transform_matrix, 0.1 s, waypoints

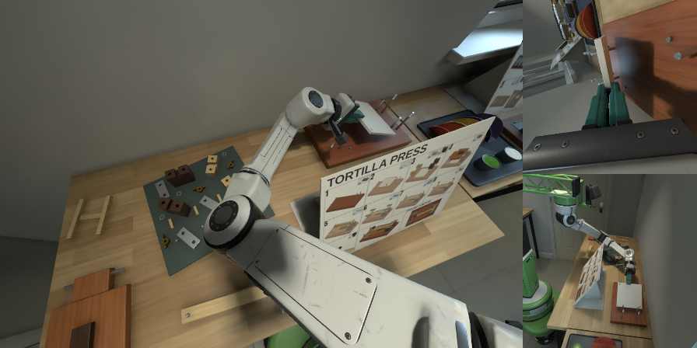R 808 -234 130, 3 -90 -42, -2 42 -91, 8. Base. Head -17 63. Camera 503 176 539, 43 -13 -89, -29 -96 0
matrix: -0.999 -0.017 0.032 0.808 -0.036 0.424 -0.905 -0.234 0.002 -0.905 -0.425 0.130; gripper: 0.008
base: 0.000 0.000 0.000
head: -0.299 1.100

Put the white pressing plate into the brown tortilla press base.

matrix: -1.000 -0.013 0.022 0.812 -0.025 0.329 -0.944 -0.225 0.005 -0.944 -0.329 0.108; gripper: 0.000
head: -0.281 1.100
